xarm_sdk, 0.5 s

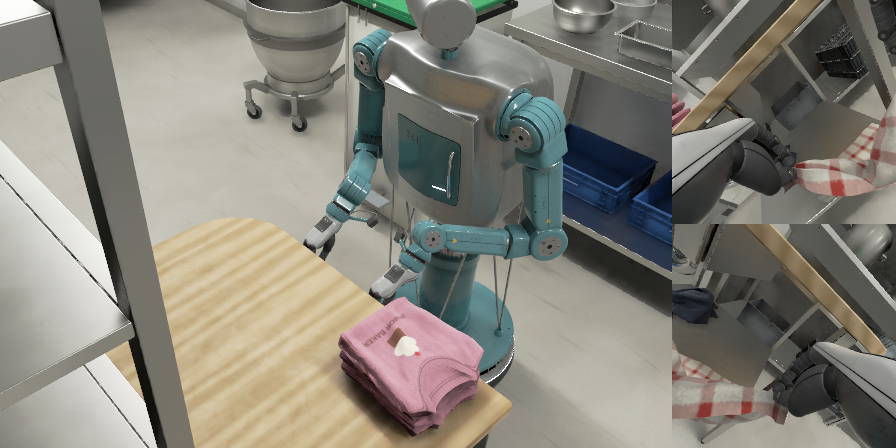R 416 -114 658, 15 -1 -99, 99 -8 15, 0, tips 15 46 122, 20 54 124, 4 55 124. L 414 116 657, 15 0 -99, -99 1 -15, 0, tips 16 -42 123, 22 -57 125, 4 -56 125. Base. Camera 1268 903 1848, -53 -58 -62, -74 67 0
right.set_servo_cartesian([415.7, -113.7, 658.1, 171.4, -0.3, 85.3])
right.set_gripper_position(0)
right.move_thumb(15.1, 46.5, 121.6)
right.move_index(20.2, 53.6, 124.4)
right.move_middle(4.0, 55.0, 124.2)
left.set_servo_cartesian([413.7, 116.1, 656.6, -171.3, 0.1, -90.4])
left.set_gripper_position(0)
left.move_thumb(16.2, -42.0, 122.6)
left.move_index(22.4, -56.9, 124.8)
left.move_middle(4.3, -56.4, 124.6)
base.move(0.0, 0.0, 0.0)

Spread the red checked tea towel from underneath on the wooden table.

right.set_servo_cartesian([415.1, -113.3, 705.9, 171.4, -0.3, 85.3])
right.move_thumb(18.1, 63.6, 113.2)
right.move_index(19.8, 39.2, 117.9)
right.move_middle(4.6, 48.0, 121.0)
left.set_servo_cartesian([413.7, 116.3, 705.3, -171.3, 0.1, -90.4])
left.move_thumb(18.3, -63.8, 112.4)
left.move_index(19.8, -41.5, 118.4)
left.move_middle(4.4, -49.6, 121.4)
base.move(0.1, 0.1, 0.0)
